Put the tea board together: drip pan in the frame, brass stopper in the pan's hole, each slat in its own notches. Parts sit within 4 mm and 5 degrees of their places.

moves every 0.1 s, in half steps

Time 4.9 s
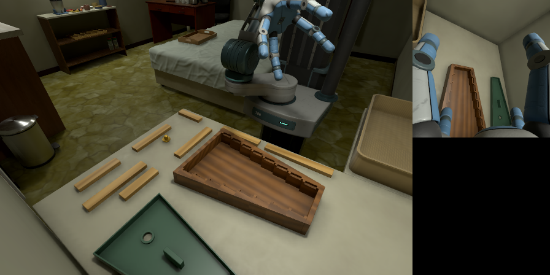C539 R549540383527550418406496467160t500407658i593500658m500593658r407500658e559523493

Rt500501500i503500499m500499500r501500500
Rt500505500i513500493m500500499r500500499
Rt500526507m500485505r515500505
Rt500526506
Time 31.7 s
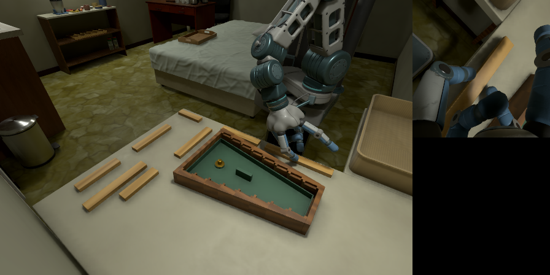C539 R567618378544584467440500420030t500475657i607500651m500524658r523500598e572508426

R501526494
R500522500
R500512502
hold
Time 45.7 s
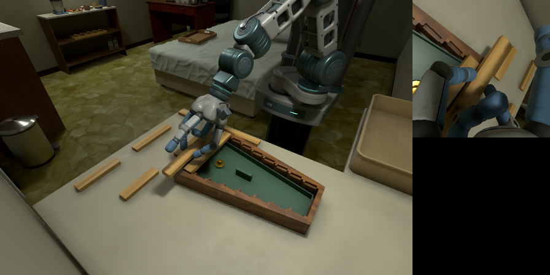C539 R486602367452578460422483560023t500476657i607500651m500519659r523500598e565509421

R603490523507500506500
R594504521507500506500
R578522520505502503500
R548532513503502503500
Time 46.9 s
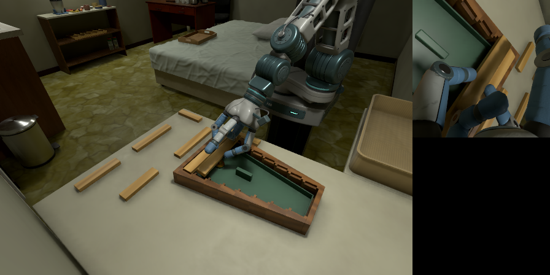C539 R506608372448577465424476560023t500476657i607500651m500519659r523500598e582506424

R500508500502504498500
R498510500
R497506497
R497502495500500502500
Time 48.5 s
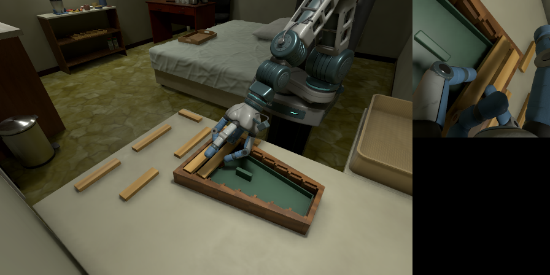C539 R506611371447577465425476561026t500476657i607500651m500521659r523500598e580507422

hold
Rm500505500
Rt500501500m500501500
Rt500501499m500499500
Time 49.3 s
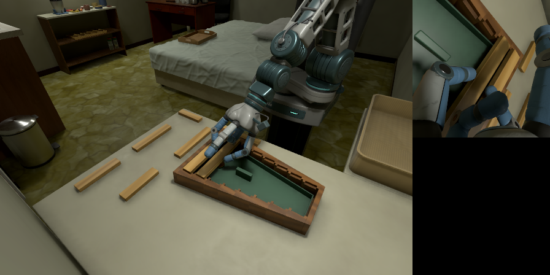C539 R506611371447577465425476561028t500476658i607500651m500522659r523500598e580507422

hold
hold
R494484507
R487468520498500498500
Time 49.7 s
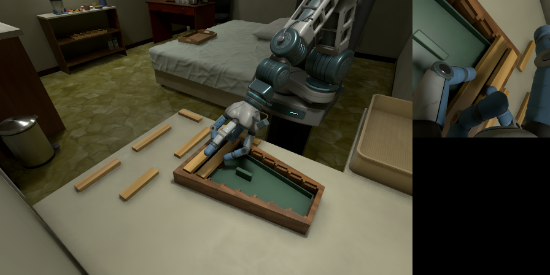C539 R505608372447577464425476561029t500475658i607500651m500524658r523500598e581507423

R473466547496498491500
R456474568495498487500
R447486582493498486500e471496528
R446496586493496486500e455504527
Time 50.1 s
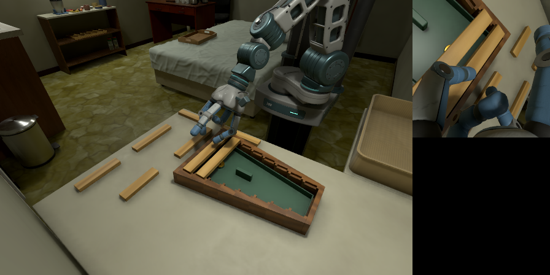C539 R496604387454580461422485561029t500475658i607500651m500524658r523500598e578505430

R446508586493496484500
R445520582493498484500
R453538561495498487500
R469552538494498488500
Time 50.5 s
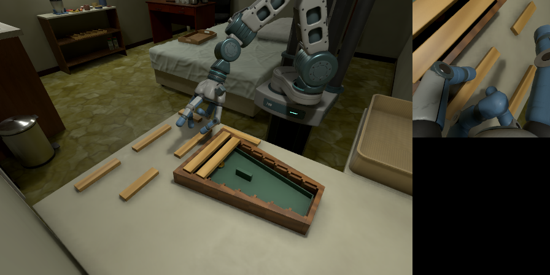C539 R487610402463582456420496560030t500475658i607500651m500524658r523500598e563507435

R482550516496500491500
R490538506
R498520500
R500506498500500500500
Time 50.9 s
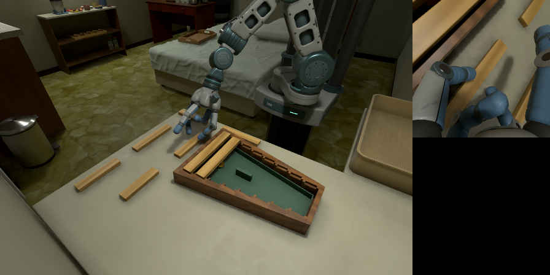C539 R485617403466582455420499560030t500475658i607500651m500524658r523500598e554510437

hold
hold
R499510494
R499520487
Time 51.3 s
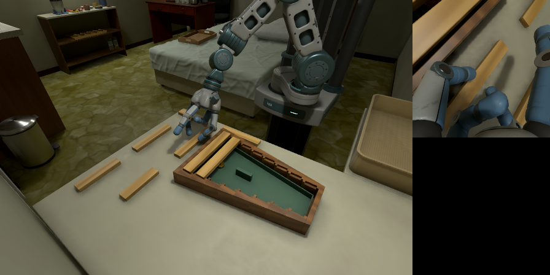C539 R485618402466583455420500560030t500475658i607500651m500524658r523500598e553511437

R498524489
R498520498
R500512500500500498500
hold
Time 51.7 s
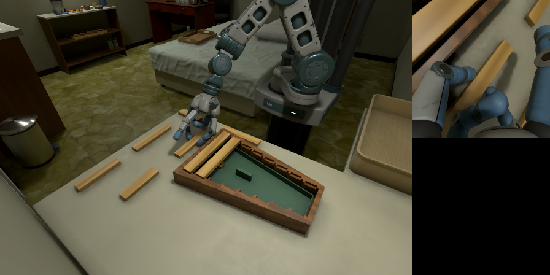C539 R484621401467583455420501560029t500476658i607500651m500524658r523500598e550512436

Rt500501500
hold
hold
hold
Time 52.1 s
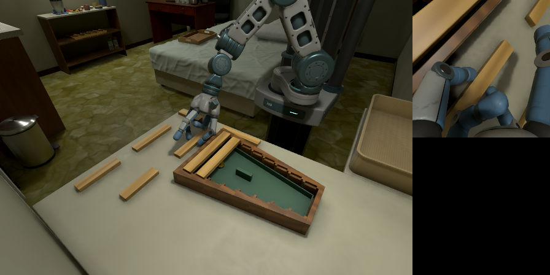C539 R484621401467583455420501560028t500477657i607500651m500524658r523500598e550512436

R502504500t500499500
hold
Rt500498500
Rt500497500
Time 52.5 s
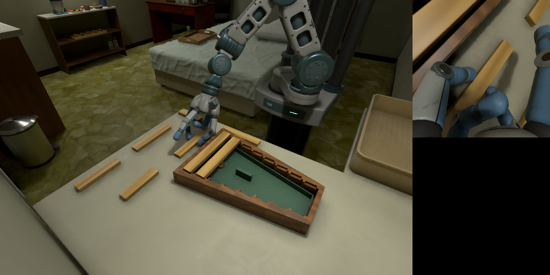C539 R484621401467583455420501560029t500476657i607500651m500524658r523500598e550512436

hold
hold
R505504497t500498501
R507506495
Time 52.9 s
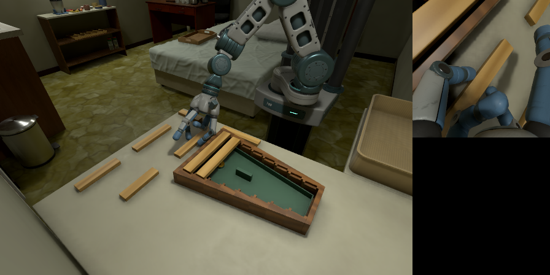C539 R484621401467583455420501560030t500475657i607500651m500524658r523500598e549512436

Rt500499501
Rt500500501
Rt500501500
Rt500501500
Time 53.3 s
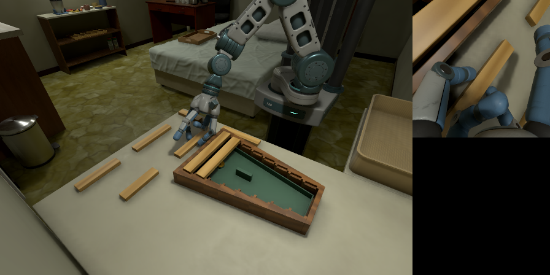C539 R485621401468583454420502560029t500476658i607500651m500524658r523500598e549512436

Rt500504499m500494499
Rt500505499
Rt500505499
Rm500492499
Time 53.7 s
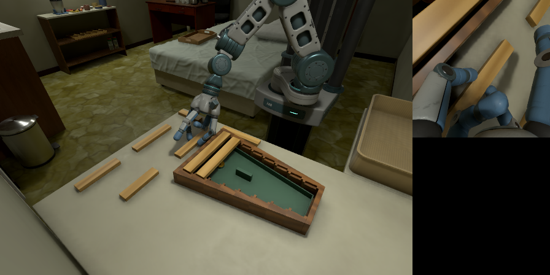C539 R485621401468583454420502560024t500479658i607500651m500522658r523500598e549512436

hold
Rt500502498
Rt500501498m500490497
Rt500501497m500488495
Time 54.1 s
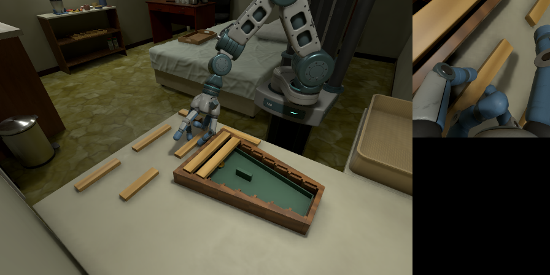C539 R484621401467583455420501560024t500477658i607500651m500520659r523500598e550512436

Rm500488494
hold
hold
hold
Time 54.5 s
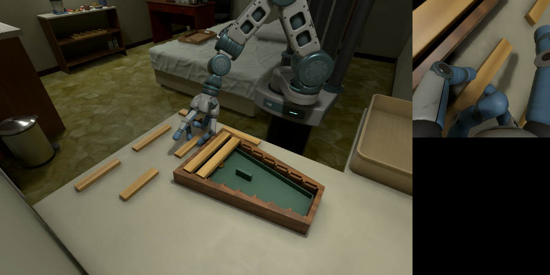C539 R484622401467583455420501560023t500476657i607500651m500518658r523500598e549512436

R508484494502500502500
R510460492503500505500
R516434485506502510500t500503501m500500499
R525422473506502510500t500506501
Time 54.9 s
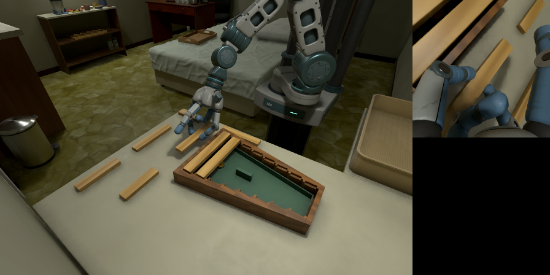C539 R487612399464583457420497560025t500475658i607500651m500519658r523500598e557509435

R542432450508500510500t500509501
R556454435508500510500t500511499
R566478425508500510500t500510497m500494498
R567492421508502510500t500507495m500490497
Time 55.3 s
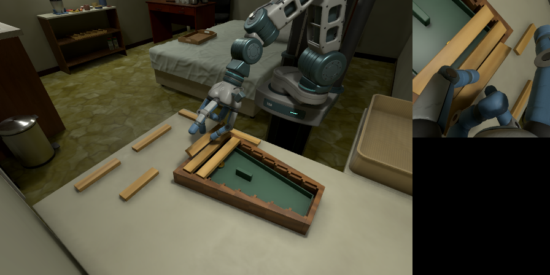C539 R499603384458582462421487560015t500485657i607500651m500519658r523500598e576505430

R567500421508502510500
R569504421508500510500t500492501m500501500
R561510430506500510500
R551516440505500507500
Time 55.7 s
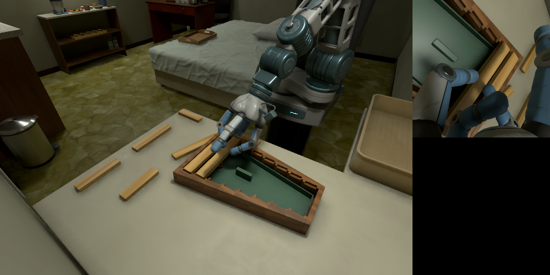C539 R512605369452581466422479560018t500480657i607500651m500517657r523500598e586505426

R534522460503500505500t500497501m500502501
R519526480503500505500
R506516493
R500506498
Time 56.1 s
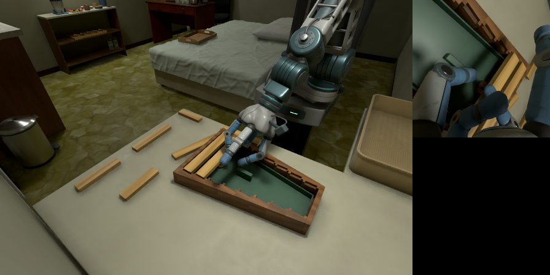C539 R516609364450580468423476559021t500478658i607500651m500518658r523500598e587507421

hold
hold
R494480507498502498500
R486462517499504496500
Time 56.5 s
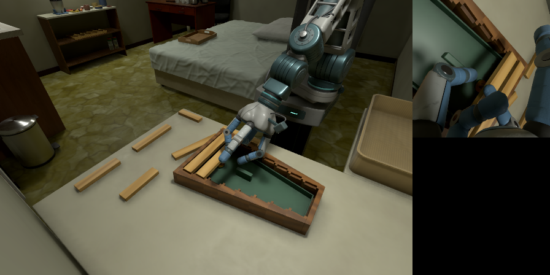C539 R515606365450581468423477560021t500478658i607500651m500518658r523500598e587506422

R464462541495508495500
R444476565494512492500
R431496581492514490500
R430510583492514490500
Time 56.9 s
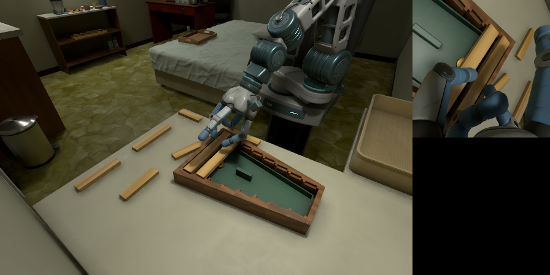C539 R503602380452582468428485568021t500478658i607500651m500518658r523500598e585504428

R430518583492514492500e453508510
R428520584492514492500
R430520585492514492500
R428524582492516492500
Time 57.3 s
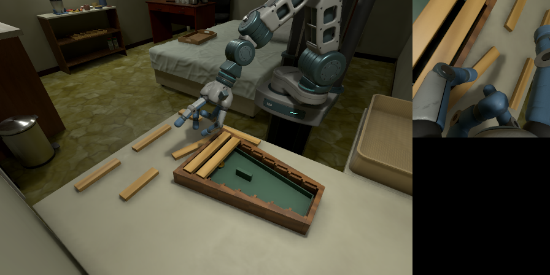C539 R488607398454583468435493576021t500478658i607500651m500518658r523500598e573506431

R439534570492514492500
R448540556491512494500
R464540533495508497500
R481536512496506499500
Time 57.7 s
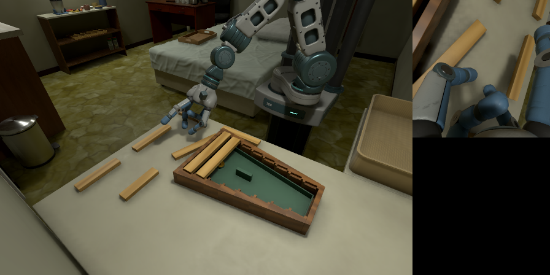C539 R478615408455583467441500581021t500478658i607500651m500518658r523500598e558509434

R496522501
hold
R500498500
hold
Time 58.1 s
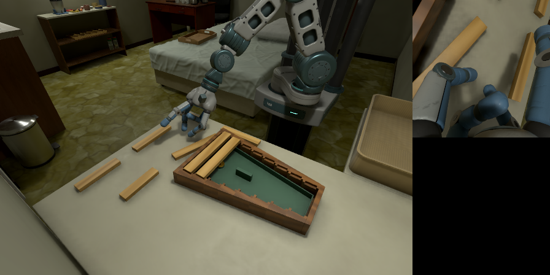C539 R478617408454583467442500581021t500478658i607500651m500518658r523500598e555510434

Rt500489500m500506500
R500500500t500487501
Rt500475506
Rt500475504
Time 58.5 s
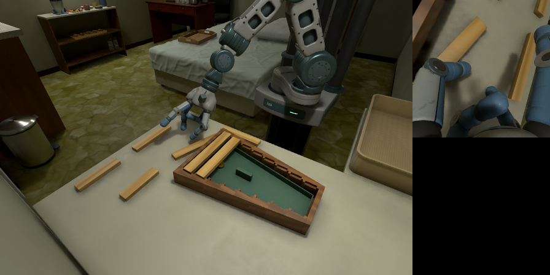C539 R478617408454583467442500581045t500459661i607500651m500524658r523500598e555510434

Rt500474503
Rt500474500
Rt500474498
Rt500474496
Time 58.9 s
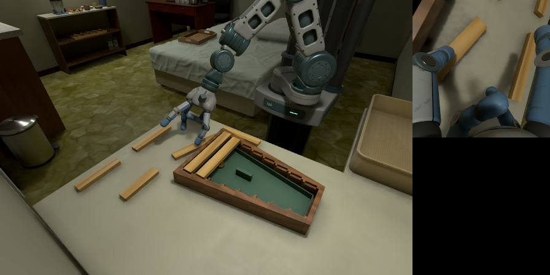C539 R478617408454583467442500581078t500427662i607500651m500524658r523500598e555510434

Rt500480495
hold
hold
R500514498
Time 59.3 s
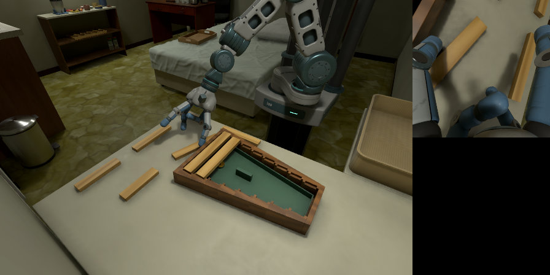C539 R478617408454583467442500581094t500411657i607500651m500524658r523500598e555510434

R498526498
R492524508
R485512521
R479504530
